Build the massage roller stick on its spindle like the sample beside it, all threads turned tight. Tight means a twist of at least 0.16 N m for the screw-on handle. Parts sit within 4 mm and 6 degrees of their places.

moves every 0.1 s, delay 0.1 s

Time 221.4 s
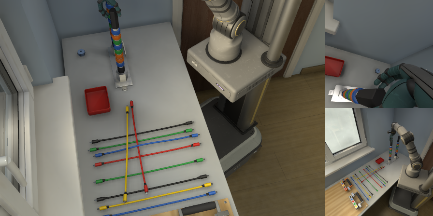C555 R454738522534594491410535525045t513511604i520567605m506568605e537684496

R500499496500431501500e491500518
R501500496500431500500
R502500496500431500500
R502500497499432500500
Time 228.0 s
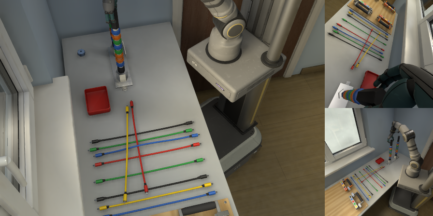C555 R455737521506594533482534408036t513515604i520563605m505563605e529686508

Rt500504500i500495500m500495500
Rt500504500i500494500m500495500
Rt500499500i500494500m501500500
Rt501512497i499494498m500494498
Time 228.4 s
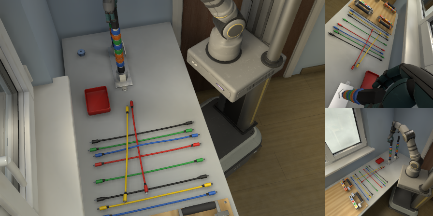C555 R455737521506594534482534408028t513518605i520558606m505558606e529686508

Rt502527491i498489496m499489495
R500500500500502500500t503529490i498488496m499488495
R499500500500511500500t503524492i499489496
R498500500500523500500t503528491i499486496m500486495e504498494
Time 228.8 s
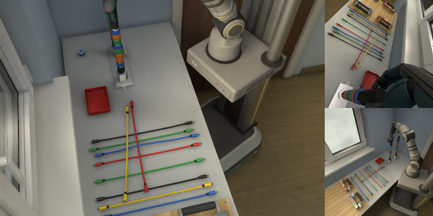C555 R455738521507594533480534408025t513520604i520557605m505558605e529686508

R497500500501540499500t503530488i498484495m500484494
R496500501501554499500t504533486i497484495m500482493
R496500502501562499500m499482492
R496500503501564500500i497484494
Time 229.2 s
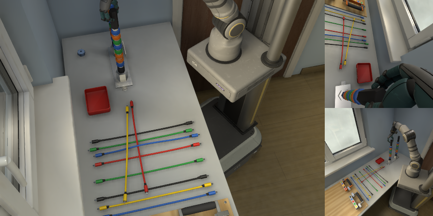C555 R455738521523594524436534431024t513521604i521556605m506558605e532684506

R497500503501565500500
R497500504501565499500e508500481
R498500504500565499500e502505476
R499500504500565499500e498509472
